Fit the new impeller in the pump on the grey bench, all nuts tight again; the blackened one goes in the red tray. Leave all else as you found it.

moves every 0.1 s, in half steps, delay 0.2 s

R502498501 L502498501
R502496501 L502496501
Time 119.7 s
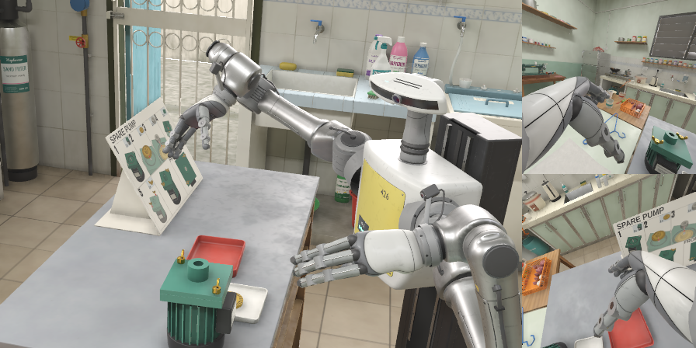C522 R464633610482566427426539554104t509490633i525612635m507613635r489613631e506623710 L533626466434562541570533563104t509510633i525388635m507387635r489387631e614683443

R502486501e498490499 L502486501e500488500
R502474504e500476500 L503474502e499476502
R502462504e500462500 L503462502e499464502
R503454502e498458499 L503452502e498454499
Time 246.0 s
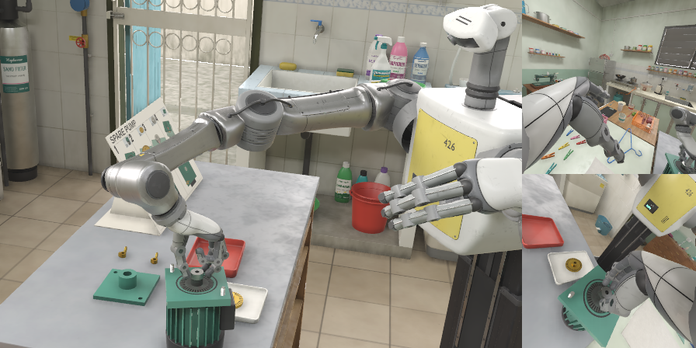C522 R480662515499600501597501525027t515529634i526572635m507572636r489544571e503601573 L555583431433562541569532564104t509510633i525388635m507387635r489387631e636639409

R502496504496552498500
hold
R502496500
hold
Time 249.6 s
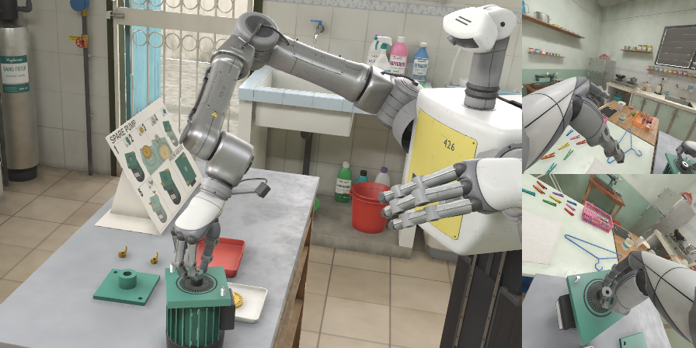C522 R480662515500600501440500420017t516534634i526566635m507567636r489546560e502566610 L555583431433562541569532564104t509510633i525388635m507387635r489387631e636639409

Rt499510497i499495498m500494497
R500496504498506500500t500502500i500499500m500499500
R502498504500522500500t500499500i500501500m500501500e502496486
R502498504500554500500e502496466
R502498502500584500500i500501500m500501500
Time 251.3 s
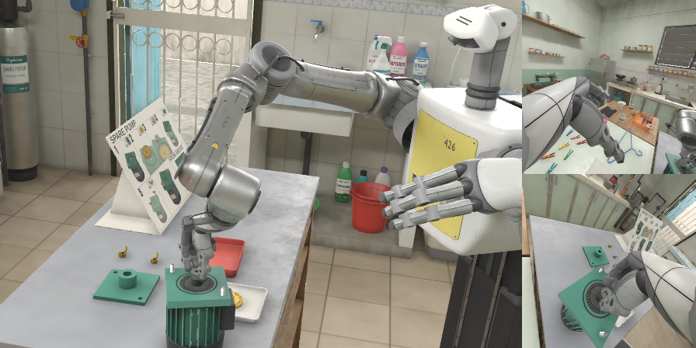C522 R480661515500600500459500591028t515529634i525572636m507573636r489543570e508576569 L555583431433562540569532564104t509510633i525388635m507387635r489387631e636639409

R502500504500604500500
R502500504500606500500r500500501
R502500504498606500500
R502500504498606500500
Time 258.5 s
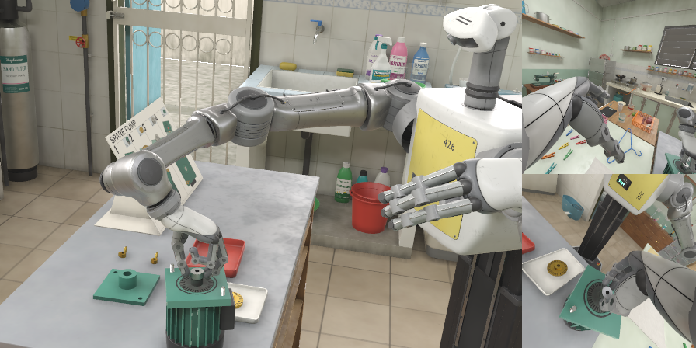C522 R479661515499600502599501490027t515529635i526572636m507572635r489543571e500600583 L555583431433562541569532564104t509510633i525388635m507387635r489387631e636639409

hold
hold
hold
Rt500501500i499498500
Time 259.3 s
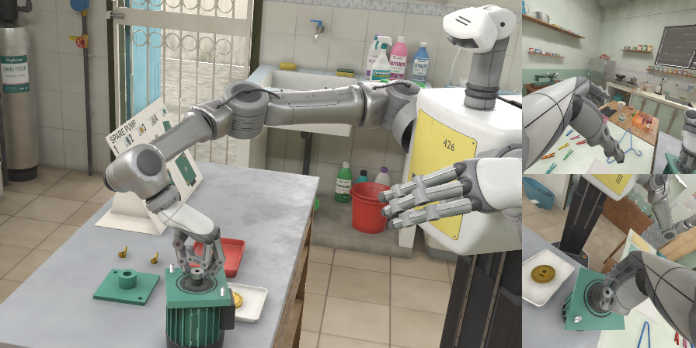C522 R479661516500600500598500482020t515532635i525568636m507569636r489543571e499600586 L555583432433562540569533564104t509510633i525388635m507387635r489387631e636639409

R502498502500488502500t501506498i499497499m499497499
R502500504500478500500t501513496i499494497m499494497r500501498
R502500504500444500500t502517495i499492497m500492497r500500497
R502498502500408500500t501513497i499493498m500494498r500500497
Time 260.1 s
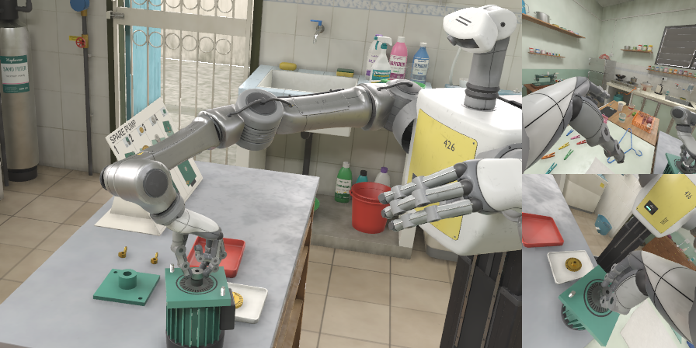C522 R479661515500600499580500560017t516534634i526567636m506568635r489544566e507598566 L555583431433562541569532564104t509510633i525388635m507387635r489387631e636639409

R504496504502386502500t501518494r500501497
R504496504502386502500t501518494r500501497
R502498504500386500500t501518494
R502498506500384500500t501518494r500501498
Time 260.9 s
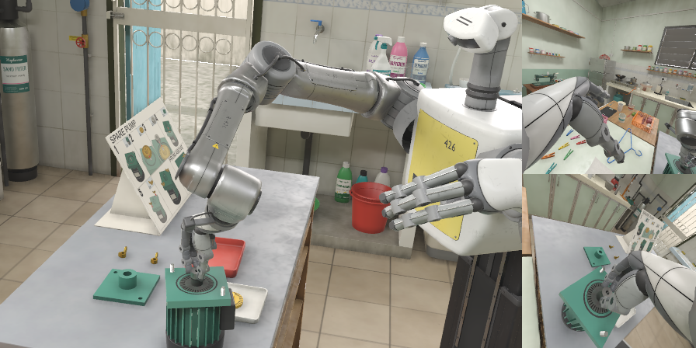C522 R479661515500600500433500574017t516533634i526565635m507567635r489546560e508571572 L555583431433562541569532564104t509510633i525388635m507387635r489387631e636639409

R502496506500386500500t501519494m500494498
R502498506500386500500t501519495
R502498506498386500500t501519495
R502498506498388498500t501519494e482502600
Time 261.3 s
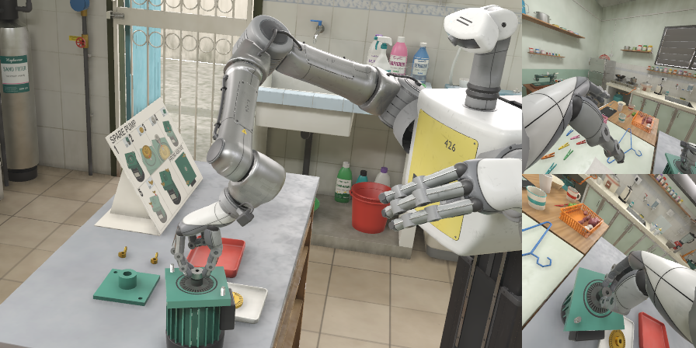C522 R480661515500600501400500501017t516533634i526565635m507567635r489547560e506563588 L555583431433562541569533564104t509510633i525388635m507387635r489387631e636639409

R500498506498398498500t501518494
R502498506498408498500t501518494i498491497e488514570
R500498506496426500500t501518494
R500498504496460500500t501517495m499492497
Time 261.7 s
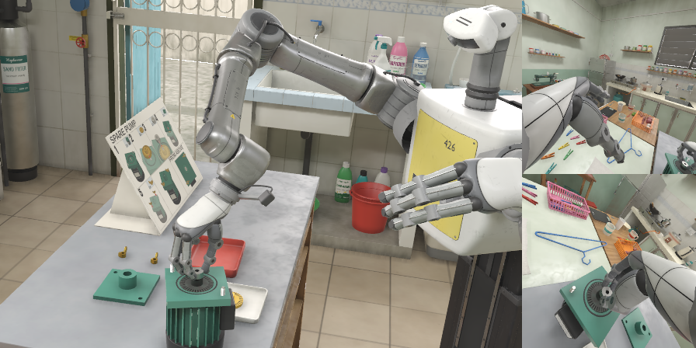C522 R480661515500600502426502432017t516534634i526567635m507568635r489547560e503564606 L555583432433562541569533564104t509510633i525388635m507387635r489387631e636639409

Rt501517495
Rt501517495
Rt501517495
Rt500511497i498494498m500496498
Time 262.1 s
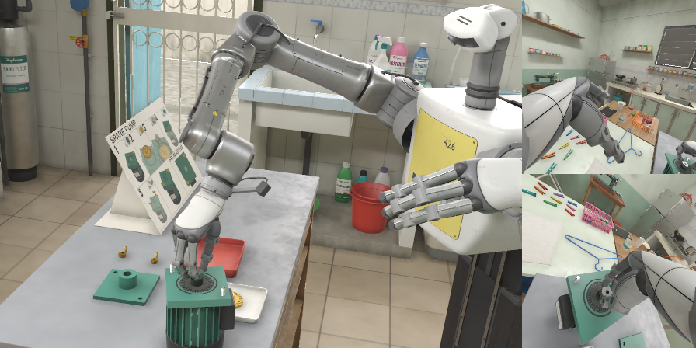C522 R480661515500600501439501420017t516534634i526566635m506567635r489547560e502566610 L555583431433562541569532564104t509510633i525388635m507387635r489387631e636640409

R500498504498506500500t500502500i500499500m500499500
R500498504498522498500t500499500i500501500m500501500e502498488
R500498504500554498500e502496468
R502498502500584500500i500501500m500501500
R502496500500600502500t500499500m500501500
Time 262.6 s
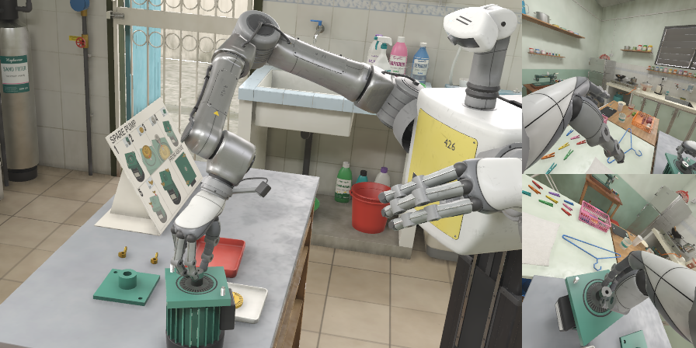C522 R479661516501600501431501428020t516532635i527568636m506568635r489547560e502565607 L555583431433562541569532564104t509510633i525388635m507387635r489387631e636639409

R504498500500604502500t500497500i500503500m500504500
R504498500502606502500m500503500
R502498502502608502500
R502498502502606502500r500499501
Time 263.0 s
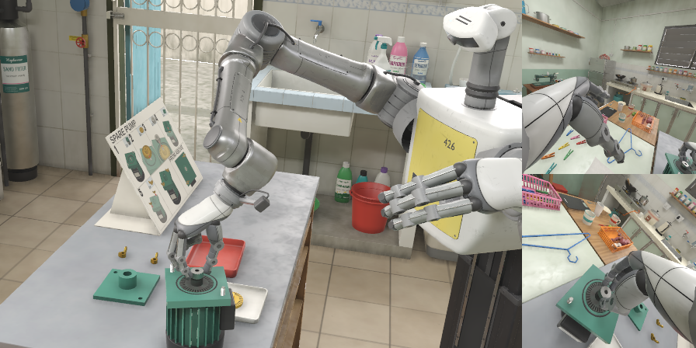C522 R479661516501600499400501491025t515530635i527571636m506571635r489547560e505564590 L555583431433562541569532564104t509510633i525388635m507387635r489387631e636639409

R504500502502606500500r500498505
R504500502502606500500e520540418
R504500502502606500500
R502498502500606500500i499500500r500499502
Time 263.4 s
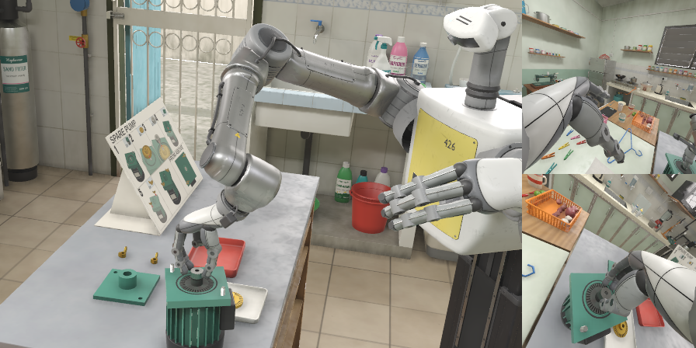C522 R479661516501600500422501563027t515529635i527572636m506572635r489545563e508571574 L555583431433562540569532564104t509510633i525388635m507387635r489387631e636639409

R502500502500606500500r500499503
R502500504500606500500r500499504
R502500504500606500500r500500504
R502500502500606500500r500500503
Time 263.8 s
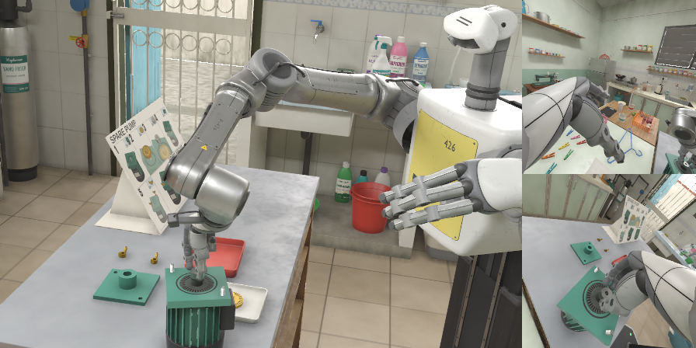C522 R479661515500600500488500599027t515529635i526572636m506572635r489544567e509583565 L555583431433562540569532564104t509510633i525388635m507387635r489387631e636639409

R504500502498606500500
R504500504498606500500
R502500506498606500500
R502502506498606500500
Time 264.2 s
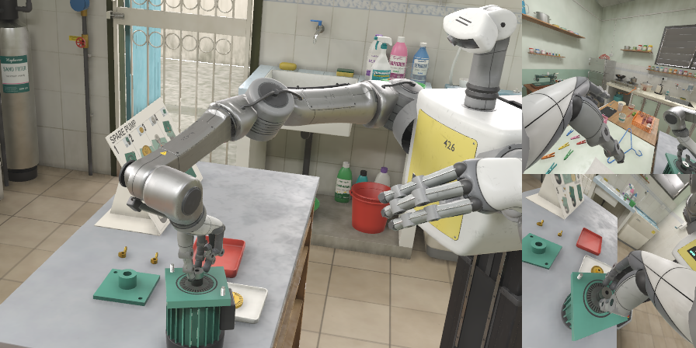C522 R480661515500600500553500585027t515529635i526572636m506572635r489544571e509593563 L555583431433562540569532564104t509510633i525388635m507387635r489387631e636639409

R502500506498608498500
R502498506498608498500e462510592
R502496504498598498500
R502496504496560498500
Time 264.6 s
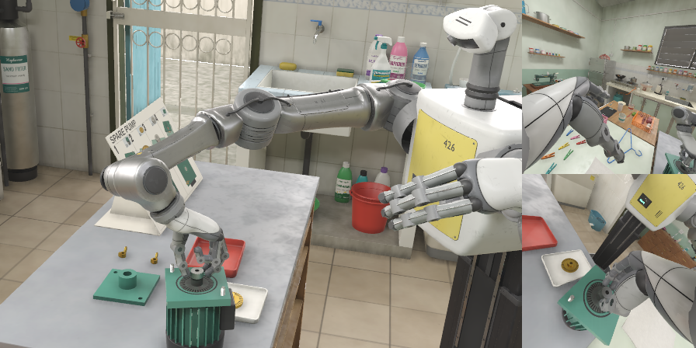C522 R479661515499600501599501515027t515529635i526572636m506572635r489544571e501600579 L555583431433562541569532564104t509510633i525388635m507387635r489387631e636639409

R502496502496522498500
hold
hold
hold
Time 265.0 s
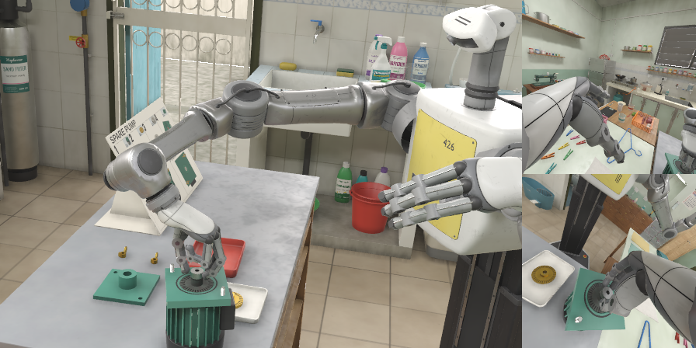C522 R479661516500600501598500479027t515529635i526572636m506572635r489544571e499600587 L555583432433562540569533564104t509510633i525388635m507387635r489387631e636640409

Rt500502500i500498500
R502498506500498500500t501505500i500495500m500496500
R502500504500494500500t501506500i500493500m500495500
R502500502500492500500t501506500i500493500m500495500
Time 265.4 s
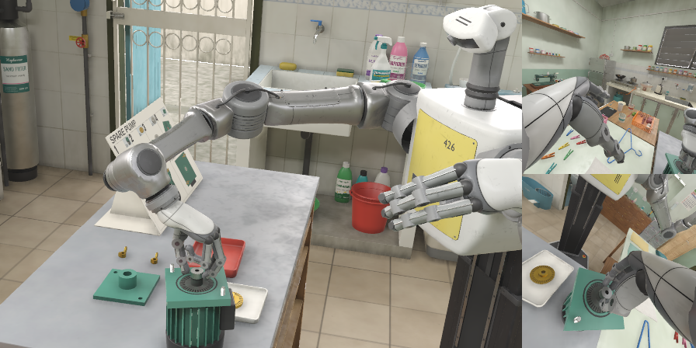C522 R479661515500600500598500479025t515530635i526571636m506572635r489544571e499600587 L555583431433562541569532564104t509510633i525388635m507387635r489387631e636639409

R502498502500492502500t500501499i500498499m500499499
R502498502500488502500t501508497i499496498m500497498
R502500502500478500500t501514495i498493497m500494497r500500497
R502500502500444500500t502519494i498490497m500492497
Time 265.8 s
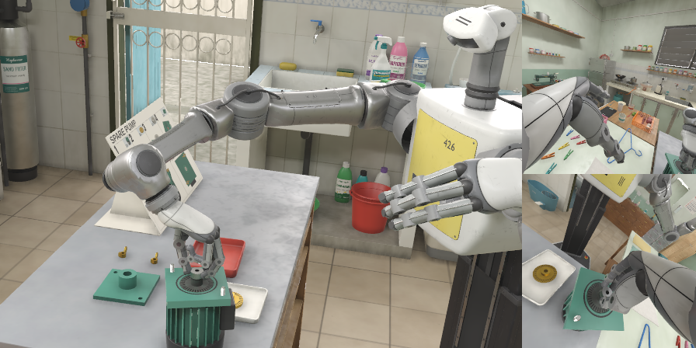C522 R479661516500600500599500485019t516532635i526567636m507569635r489544571e499600585 L555583431433562541569532564104t509510633i525388635m507387635r489387631e636639409

R504498502500408500500t501517495r500500497
R504498502500390502500t501516495r500500497
R504498502502386502500t501517495r500500497
R504496504502386502500t501517495r500500497
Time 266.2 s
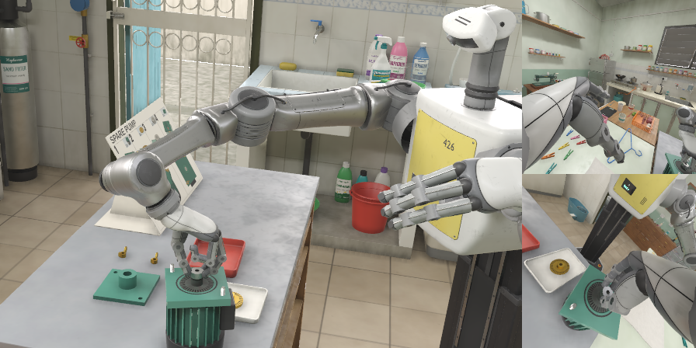C522 R479661515500600499597500523017t516534634i526566636m507568635r489544568e503600574 L555583431433562540569532564104t509510633i525388635m507387635r489387631e636639409

R504496504502386500500t501517495r500501497
R504498504502384502500t501517495r500501497
R504496504502384502500t501518495r500501497
R504496504502386502500t501518495r500501498e506426512
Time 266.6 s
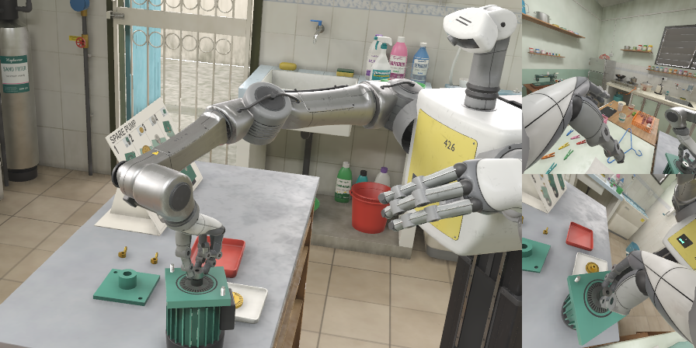C522 R479661515501600499540500591017t516534634i526566635m507567635r489544563e509589563 L555583431433562541569532564104t509510633i525388635m507387635r489387631e636639409

R502498506500386500500t501518495
R502498506500386500500t501518495r500502499
R502498506500386500500t501518494r500501499
R502498506500386500500t501518494m500494498
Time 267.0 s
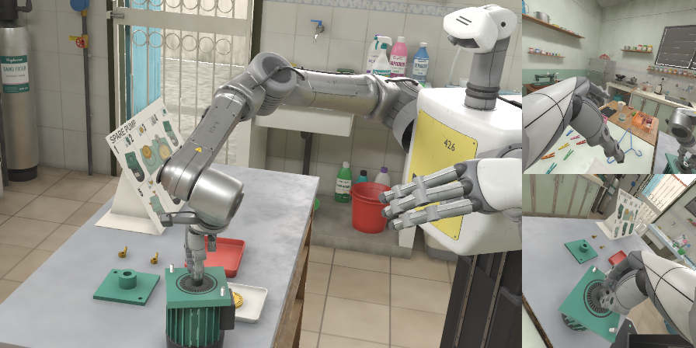C522 R479661515500600499459501591017t516533634i526565635m507567635r489546561e509574569 L555583431433562541569532564104t509510633i525388635m507387635r489387631e636639409

R502498506500384500500t501518494
R502498506500386500500t501518494
R502498506500386500500t501518495e486472586
R502498506498386500500t501518495
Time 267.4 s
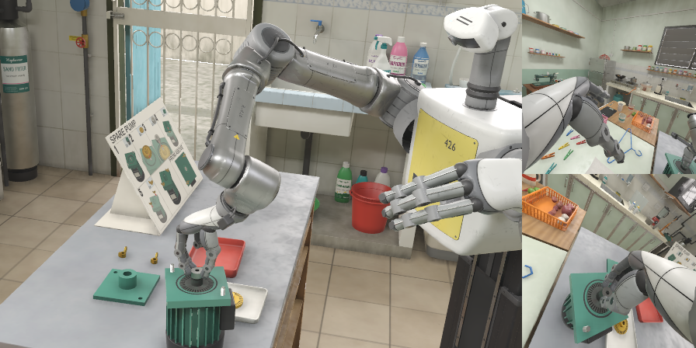C522 R480661515501600500405500531017t516533634i526566635m507567635r489547560e506564584 L555583431433562541569532564104t509510633i525388635m507387635r489387631e636639409

R502498506498388500500t501518495
R500498508498398500500t501518494
R502498508498406500500t501518494e490514570
R500498506498426500500t501518494e492516552
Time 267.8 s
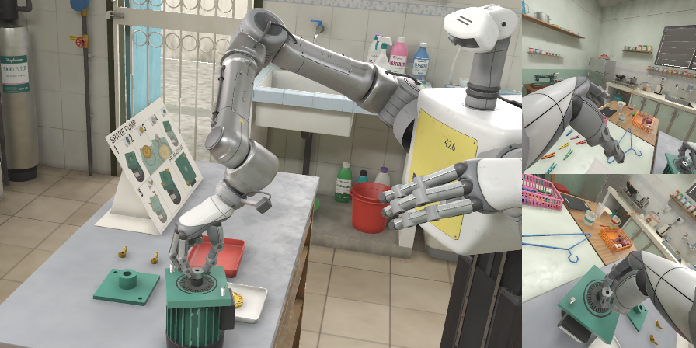C522 R480661515500600501412501453017t516534634i526566636m507567635r489547560e503563603 L555583431433562541569533564104t509510633i525388635m507387635r489387631e636639409

R498498504496460500500t501517495
Rt501517495
Rt501517495
Rt501517495
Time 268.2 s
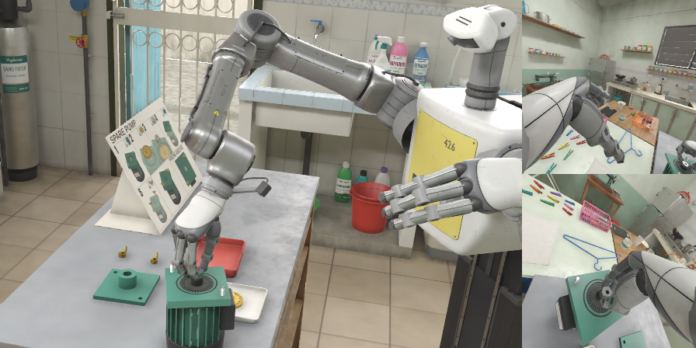C522 R480661515500600501439500421017t516534634i526566636m507568635r489547560e502565610 L555583431433562541569533564104t509510633i525388635m507387635r489387631e636639409

Rt501511497i499494498m500496498
R500498504500504500500t500502500i500499500m500499500
R500498506500522500500t500499500i500501500m500501500e500500486
R500500506500556500500i500501500m500501500e502498468
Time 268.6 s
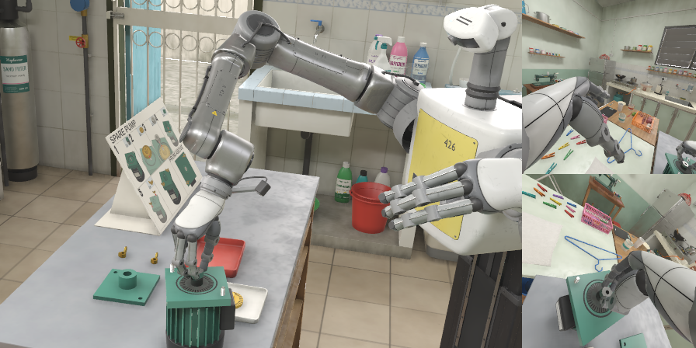C522 R480661515500600500439500421018t516533634i526567636m507568635r489547560e502565610 L555583431433562541569532564104t509510633i525388635m507387635r489387631e636639409

R502498504500584500500i500501500m500501500
R502496500500598500500t500499500m500501500
R504496500500604502500t499497500i499503500m500504500
R502498500502608502500t500497499i499503499m500503500
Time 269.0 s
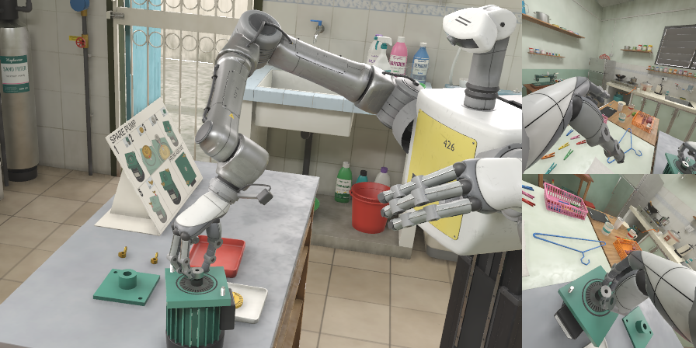C522 R479661516501600499407501463022t515531634i526569636m507569635r489547560e503564600 L555583431433562541569532564104t509510633i525388635m507387635r489387631e636639409

R502500502502608502500m500501500e518516398
R502500502502606500500i500501500r500499501
R502498502502606500500t500500501i500501500r500498505
R504498502502606500500t500501501r500499506e518540418
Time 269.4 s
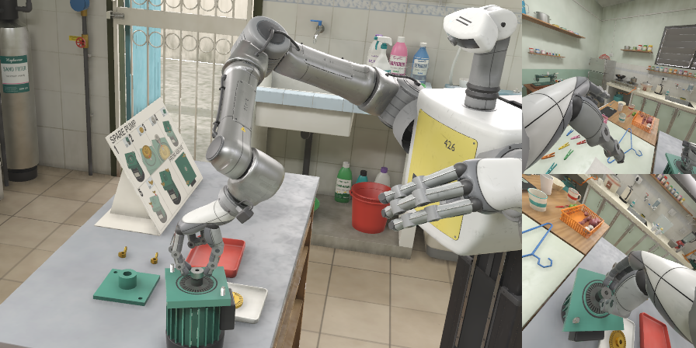C522 R479661516500600499404500529027t515529634i525572635m507572635r489546560e506565586 L555583431433562540569532564104t509510633i525388635m507387635r489387631e636639409

R504500502502606500500r500499505
R502498502502606500500r500499504
R502500502500606498500
R502500502500606498500
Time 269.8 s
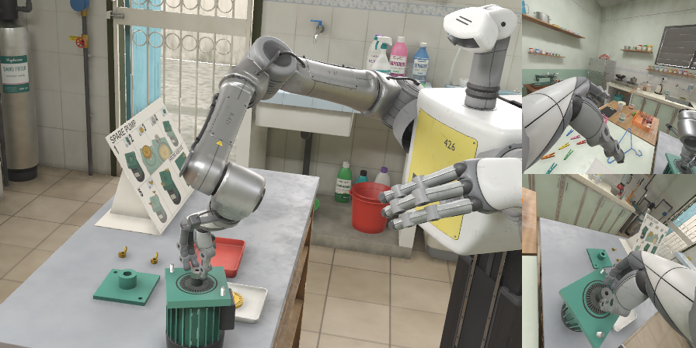C522 R479660515500600500461500592027t515529635i525573635m507572635r489544567e509576568 L555583431433562540569532564104t509510633i525388635m507387635r489387631e636639409

R502502504500606500500r500500501
R504500504500606500500m500501500r500500502
R504500504500604500500r500500502
R502500504498604500500i500499500r500500502
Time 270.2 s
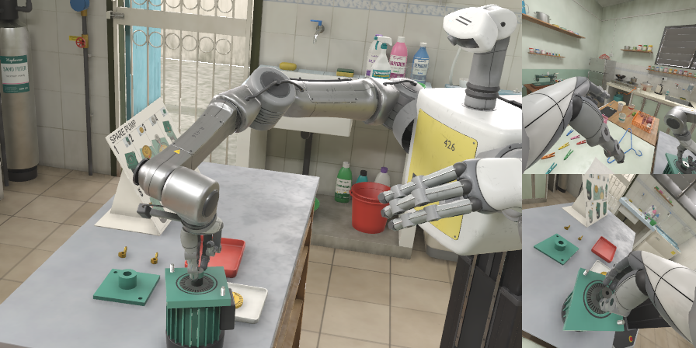C522 R479661515500600500536500593027t515529635i525573635m507572635r489544569e509590563 L555583431433562540569532564104t509510633i525388635m507387635r489387631e636639409

R502500504498606500500
R502500504498606500500
R502500506498608498500
R502498506498608498500
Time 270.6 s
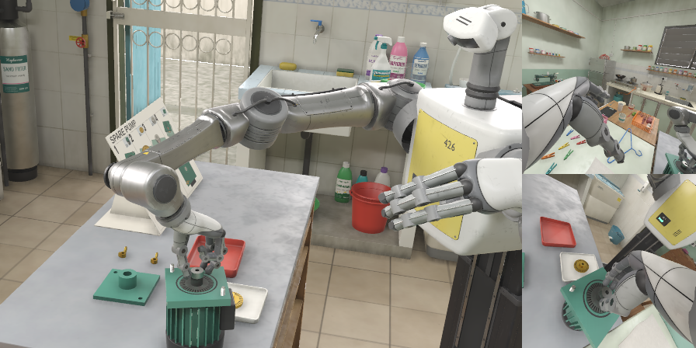C522 R479661515499600501590500543027t515529635i525572635m507573635r489544571e506599568 L555583431433562541569532564104t509510633i525388635m507387635r489387631e636639409

R502498504496598498500e466500600
R502496502496560498500
hold
R504498500498504500500
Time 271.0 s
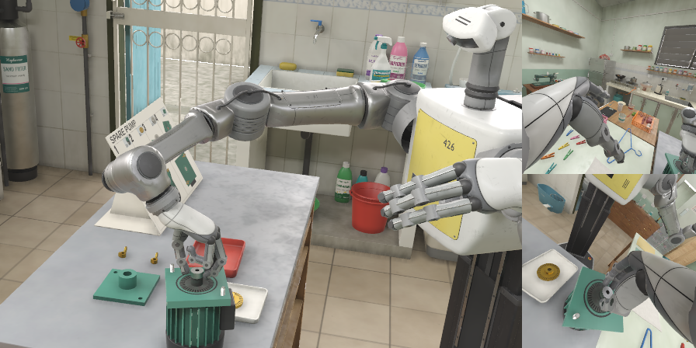C522 R479661516500600501598500481027t515529635i525572635m507573635r489544571e499599586 L555583432433562541569533564104t509510633i525388635m507387635r489387631e636639409

hold
R502498504
Rt501503500i500498500m500498500
R502498504498498500500t501506500i500495500m500495500
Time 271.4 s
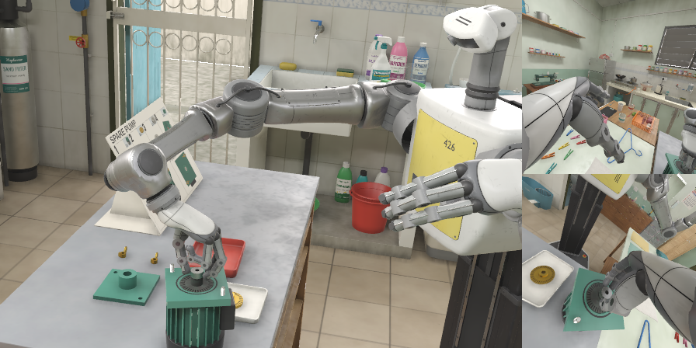C522 R480661515500600501598500479027t515529635i525572635m507573635r489544571e499599587 L555583431433562541569532564104t509510633i525388635m507387635r489387631e636639409

R502498502498494500500m500495500
R502498502500492500500t500501500i500495500m500495500
R502498502500490500500t500503499i500499500m500499500
R502500502500488500500t501510497i499497499m500497498r500500499
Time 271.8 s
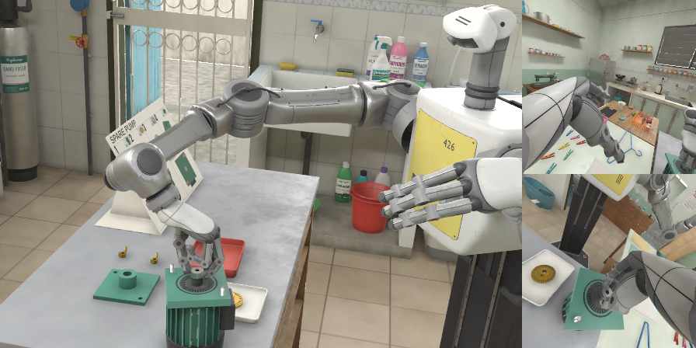C522 R479661515500600500598500482020t515532635i526568636m507569636r489544571e499599586 L555583431433562541569532564104t509510633i525388635m507387635r489387631e636639409

R502500504500476500500t502517495i499494498m499494497r500500497
R502498504500440500500t502519494i499492497m499492496
R504498502500404502500t502518495r500500497
R504498502502388502500t501517495i499492497m500492497r500500497
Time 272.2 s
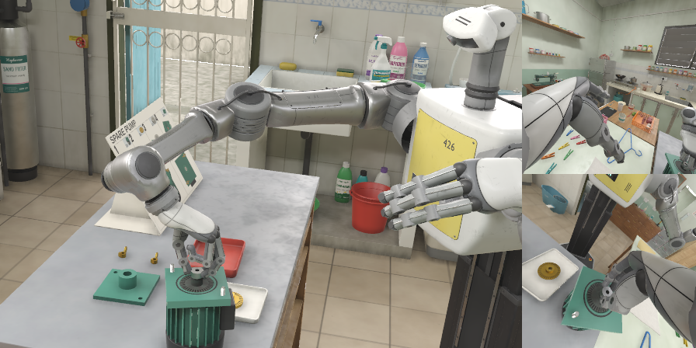C522 R479661516500600499600500505017t516534634i526567635m506568635r489544569e501600579 L555583432433562540569532564104t509510633i525388635m507387635r489387631e636639409

R504498502502386502500t501517495r500500497
R504496504502386502500t501517495r500501497
R504496504502386502500t501517495r500501497
R504496506502386502500t501518495r500501497
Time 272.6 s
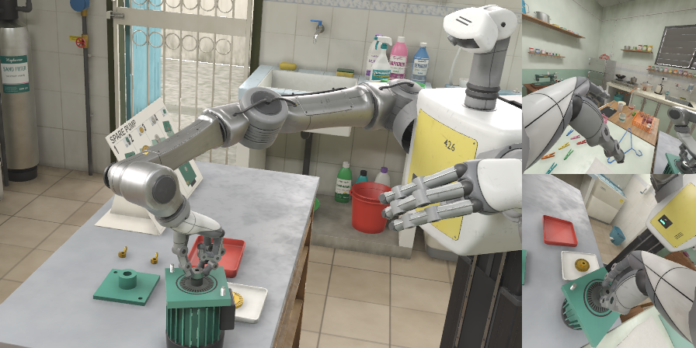C522 R479661515500600499565501576017t516534634i526567635m506568635r489544565e508595564 L555583431433562541569532564104t509510633i525388635m507387635r489387631e636639409

R504496506502384502500t501518494r500501497
R502498506502386502500t501518494
R502496506502386500500t501518494m500494498r500501498
R502496506500386500500t501518494e500430534
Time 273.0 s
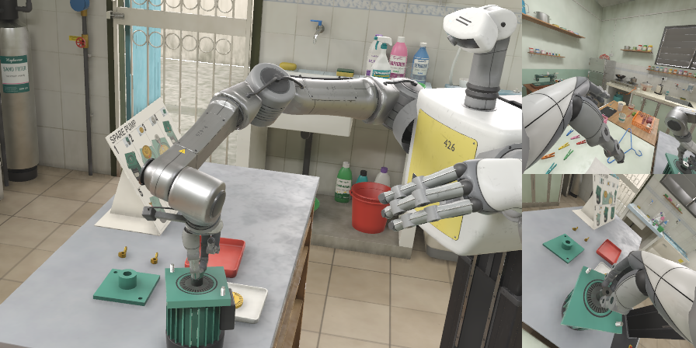C522 R479661515500600500487500599017t516534634i526566635m506567635r489546561e509581565 L555583431433562541569532564104t509510633i525388635m507387635r489387631e636639409

R502498506500384500500t501518494
R502496506500384500500t501518494
R500496506500386500500t501518494
R500496506498386500500t501518494
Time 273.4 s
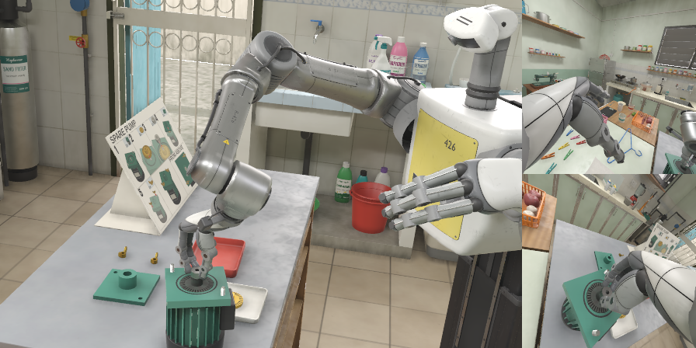C522 R480661515501600500418500557017t516534634i526566635m507567635r489546560e508567575 L555583431433562541569532564104t509510633i525388635m507387635r489387631e636639409

R500498506498386500500t501518494
R500498506498386500500t501518494e482490598
R500496506498388500500t501518494
R500496506498398500500t501518494
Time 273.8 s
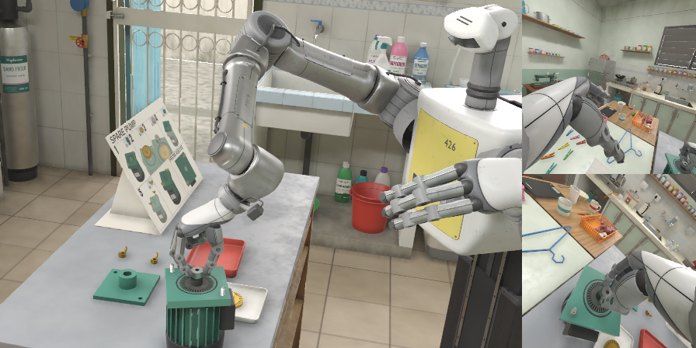C522 R480661515501600501402501478017t516534634i526566635m507567635r489546560e505562594 L555583432433562541569533564104t509510633i525388635m507387635r489387631e636639409

R500498506498408500500t501518495e490512570
R500498504496430500500t501518495
R500496504496464500500t501517495m500493497
Rt501517495i498492498
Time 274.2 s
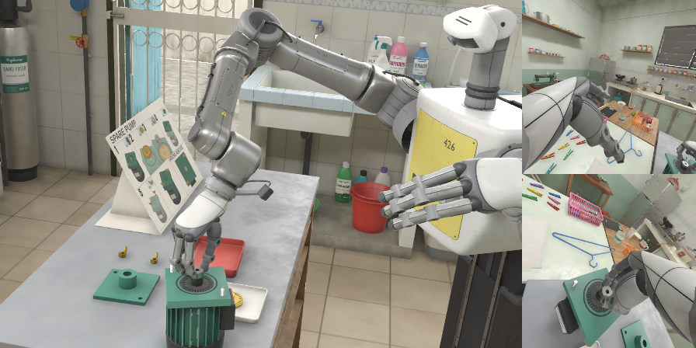C522 R480661515500600502436501423017t516534634i526567635m507568635r489546560e502564608 L555583431433562541569533564104t509510633i525388635m507387635r489387631e636639409

Rt501517495
Rt501517494
R500498504498502500500t500510498i499495499m500496499
R500498504498506500500t500501500i500499500m500499500
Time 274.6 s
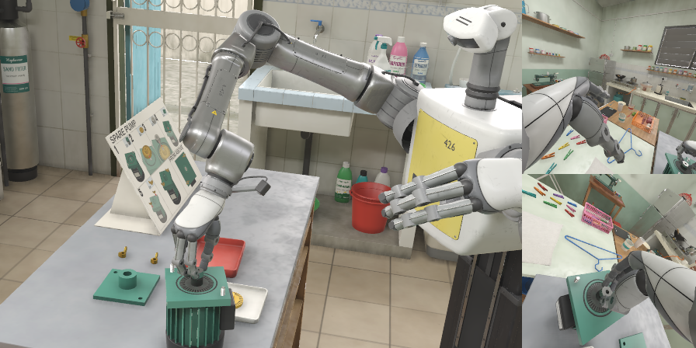C522 R480661515500600501439500420017t516534634i526567635m507568635r489546560e502565610 L555583431433562541569532564104t509510633i525388635m507387635r489387631e636640409

R500498504500524500500t500499500i500501500m500501500e500500486
R500500504500558500500e502498464
R500498502500586500500t500500499i500501499m500501499
R502496500500600500500t500499500m500501500
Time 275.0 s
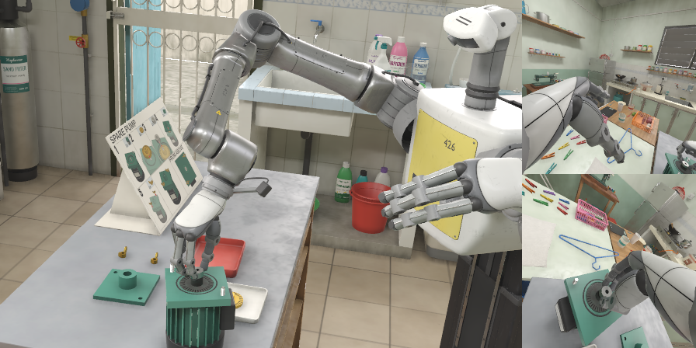C522 R480661516501600500425501434021t516532635i526569636m507569635r489546560e502565607 L555583432433562540569532564104t509510633i525388635m507387635r489387631e636639409

R504496500500604502500t500498500i500503500m500503500
R502496500502606502500
R502498500502606502500t500498499i500501500
R502498502502606500500e518526404
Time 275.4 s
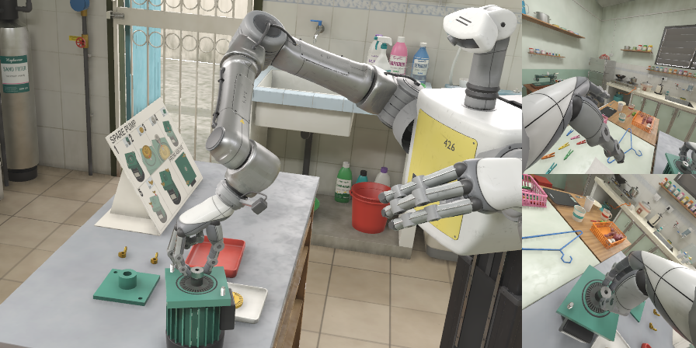C522 R479661516501600499400501503026t515530635i526572635m507571635r489546560e505564590 L555583431433562540569532564104t509510633i525388635m507387635r489387631e636639409

R504500502502606500500t500500499
R504498502502606500500t500500501r500499501e518542418
R504500502502606500500
R502498502502606500500r500498505
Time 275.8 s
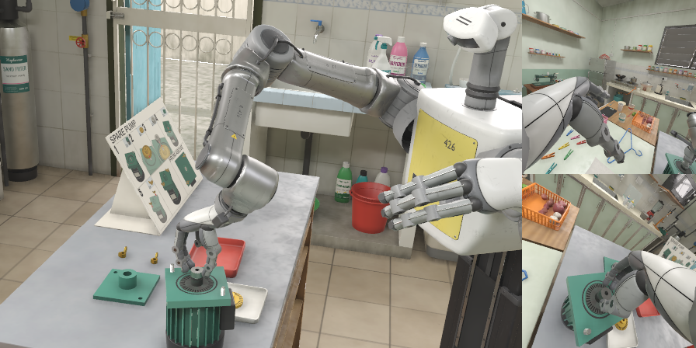C522 R479661516500600499430501572027t515529634i526571635m507572635r489546560e508570573 L555583431433562540569532564104t509510633i525388635m507387635r489387631e636639409

R502500502500606500500i500501500r500499506
R502500502500606500500r500499506
R502500502500606500500r500499506
R502500502498606500500
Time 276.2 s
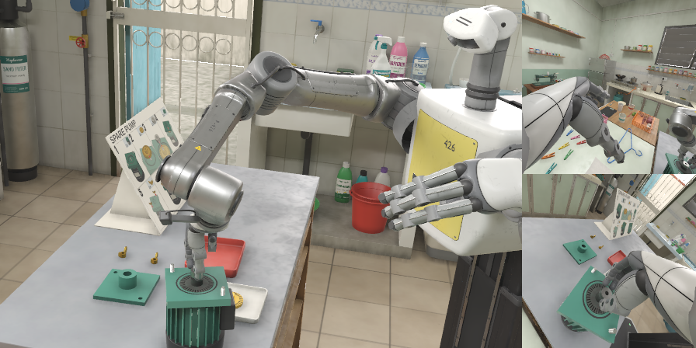C522 R479660515500600500500500600027t515529635i526572635m507572635r489544566e509583564 L555583431433562540569532564104t509510633i525388635m507387635r489387631e636639409

R502500504498606500500
R502500504498606498500r500500501
R502500504498606498500
R502500504498606500500
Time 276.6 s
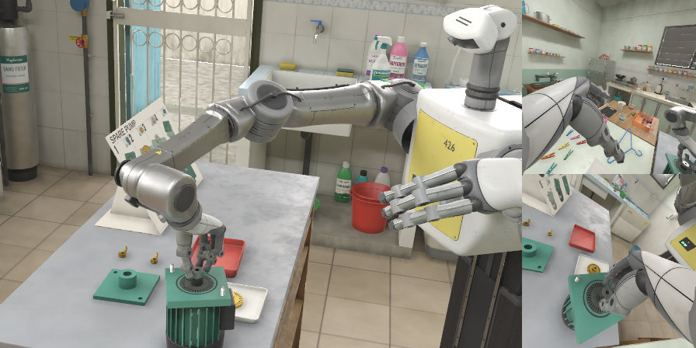C522 R479660515500600500570500572027t515529635i526572635m507572635r489543571e508596564 L555583431433562540569532564104t509510633i525388635m507387635r489387631e636639409

R502500506498606500500
R502498506498606500500e462502596
R502496504496594498500
R502496504496556498500
